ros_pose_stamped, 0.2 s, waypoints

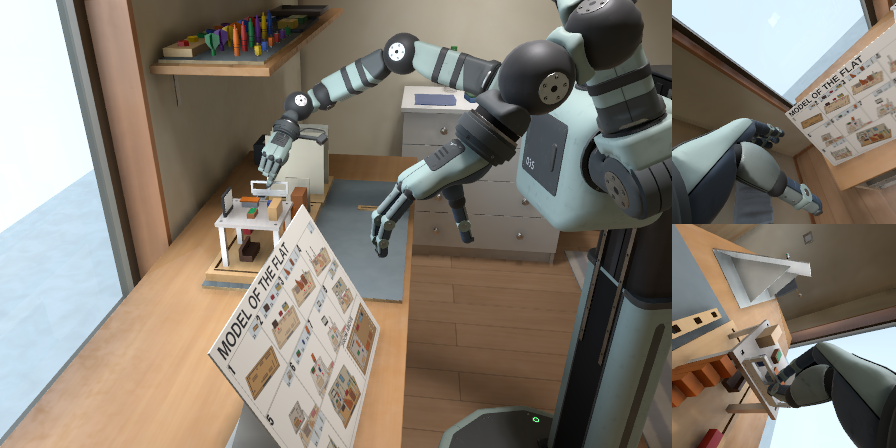R 624 -332 949, 37 7 -93, 26 95 18, 0, tips 13 32 105, 14 45 106, 6 37 55, -8 35 49. L 434 357 1160, 0 0 -100, -100 0 0, 81, tips 13 10 103, 18 -89 104, 3 -89 105, -11 -90 102. Base. Camera 582 888 1458, -8 -89 -46, -99 10 -1
right_pose: {position: {x: 0.6241, y: -0.3323, z: 0.9488}, orientation: {x: 0.146, y: 0.971, z: 0.063, w: 0.180}}
right_gripper: {position: 0.0000}
right_thumb: {thumb_x: 0.0126, thumb_y: 0.0320, thumb_z: 0.1047}
right_index: {index_x: 0.0137, index_y: 0.0451, index_z: 0.1057}
right_middle: {middle_x: 0.0055, middle_y: 0.0370, middle_z: 0.0551}
right_ring: {ring_x: -0.0082, ring_y: 0.0350, ring_z: 0.0488}
left_pose: {position: {x: 0.4341, y: 0.3566, z: 1.1601}, orientation: {x: 0.707, y: -0.707, z: -0.001, w: 0.000}}
left_gripper: {position: 0.0806}
left_thumb: {thumb_x: 0.0126, thumb_y: 0.0103, thumb_z: 0.1033}
left_index: {index_x: 0.0177, index_y: -0.0890, index_z: 0.1043}
left_middle: {middle_x: 0.0033, middle_y: -0.0895, middle_z: 0.1053}
left_ring: {ring_x: -0.0105, ring_y: -0.0901, ring_z: 0.1021}
base: {forward: 0.0000, left: 0.0000, turn_left: 0.000}

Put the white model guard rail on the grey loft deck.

right_pose: {position: {x: 0.6426, y: -0.3222, z: 0.9464}, orientation: {x: 0.147, y: 0.970, z: 0.063, w: 0.182}}
right_thumb: {thumb_x: 0.0134, thumb_y: 0.0394, thumb_z: 0.1024}
right_index: {index_x: 0.0147, index_y: 0.0380, index_z: 0.1032}
right_middle: {middle_x: 0.0055, middle_y: 0.0370, middle_z: 0.0556}
right_ring: {ring_x: -0.0082, ring_y: 0.0350, ring_z: 0.0487}
left_pose: {position: {x: 0.4341, y: 0.3566, z: 1.1601}, orientation: {x: 0.707, y: -0.707, z: -0.001, w: 0.001}}
base: {forward: 0.0000, left: 0.0001, turn_left: 0.000}
